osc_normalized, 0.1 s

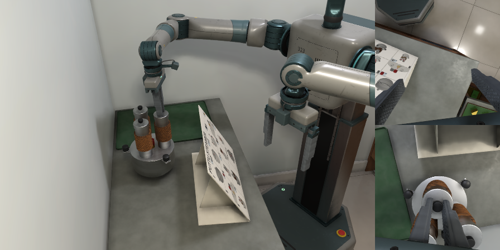R 628 -319 292, -3 4 -100, 72 69 1, 18. L 545 252 399, 0 0 -100, 0 100 0, 128. Base. Camera 1183 733 1050, -44 -69 -58, -82 57 -5

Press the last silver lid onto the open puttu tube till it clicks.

[-0.005, 0.000, -0.003, 0.000, 0.000, 0.000, 1.00, 0.004, -0.002, -0.002, 0.000, 0.000, 0.000, -1.00, 0.000, 0.000, 0.000]
